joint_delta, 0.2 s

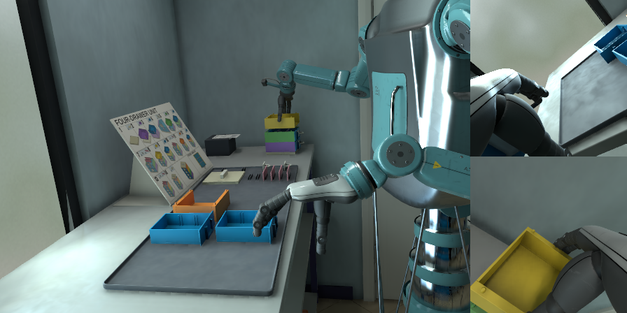R joints -14 59 42 88 25 -91 84, 294 -747 947, 18 -3 -98, -30 -95 -2, 96, tips 16 -17 121, 21 110 121, 5 110 125. L joints -22 20 -5 141 -7 -50 24, 388 243 883, 42 0 -91, -91 0 -42, 96, tips 15 12 123, 21 -106 124, 4 -106 125. Torso joints 318. Base. Camera 445 857 1184, 4 -97 -23, -100 -2 -9

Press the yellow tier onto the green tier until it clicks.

R510500484495502502507500t498532503i500464505m500474502 B500500500
